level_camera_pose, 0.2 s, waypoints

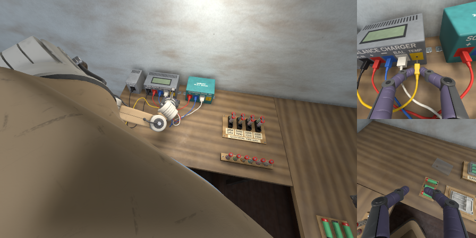R 558 494 -48, 63 77 10, 16 0 -99, 31, tips 0 -24 146, 0 24 146. L -46 636 510, 1 62 78, 98 16 -13, 7, tips 0 13 146, 0 -10 146. Base. Head 45 60. Camera 1512, 0 86 50, 100 0 0
R639624238563577510516500401031t500500500i500500500 L489659377501562578598516487007t500500500i500500500 B500500500 E500500

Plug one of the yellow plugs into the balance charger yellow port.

Rt500501499 L489659378501562579598516487000t500482491i500529483
